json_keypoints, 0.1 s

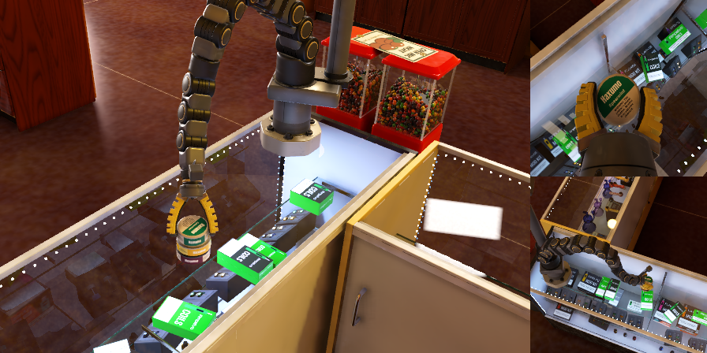R 502 -113 71, 63 19 -75, 29 -96 0, 57. Camera 1314 172 787, -81 -15 -57, -20 98 4
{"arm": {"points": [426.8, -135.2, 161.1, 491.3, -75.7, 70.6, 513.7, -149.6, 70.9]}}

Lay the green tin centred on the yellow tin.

{"arm": {"points": [426.4, -135.1, 157.3, 491.8, -78.1, 67.0, 512.7, -146.7, 67.3]}}
